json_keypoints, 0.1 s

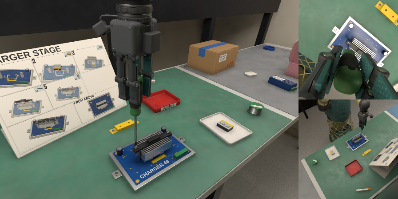R 694 45 245, 1 0 -100, 57 -82 0, 31. Base. Camera 341 162 440, 79 -34 -51, -38 -92 3
{"arm": {"points": [693.2, 44.9, 365.2, 679.7, 66.3, 245.2, 708.7, 24.3, 245.3]}, "base": [0.0, 0.0, 0.000]}

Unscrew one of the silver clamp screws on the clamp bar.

{"arm": {"points": [692.4, 45.0, 363.0, 687.7, 53.7, 243.0, 699.1, 37.2, 243.0]}}
